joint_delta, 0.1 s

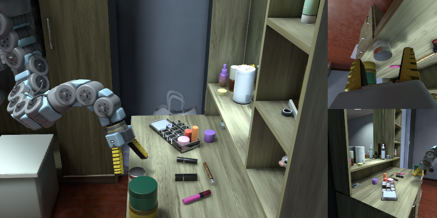R joints -20 9 31 27 56 -34 29, 721 54 58, 47 5 -88, -10 99 0, 92. Torso joints 132. Base. Camera 1449 -599 761, -60 66 -45, 74 68 1

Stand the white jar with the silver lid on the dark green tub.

R479497484486451510469500 T499 B500500500
